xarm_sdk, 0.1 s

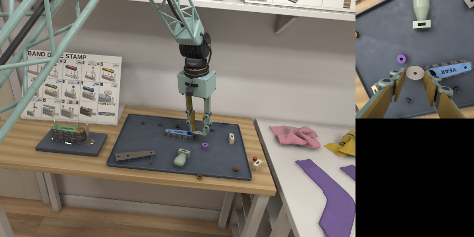R 790 -472 74, 4 -16 -99, 47 88 -12, 45. Base. Camera -104 -395 644, 86 1 -52, 6 -100 8
arm.set_servo_cartesian([790.0, -471.7, 74.2, -173.1, 6.4, 152.6])
arm.set_gripper_position(218)
base.move(0.0, 0.0, 0.0)

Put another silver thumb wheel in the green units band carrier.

arm.set_servo_cartesian([778.5, -418.3, 73.2, -172.0, 7.5, 144.8])
arm.set_gripper_position(175)
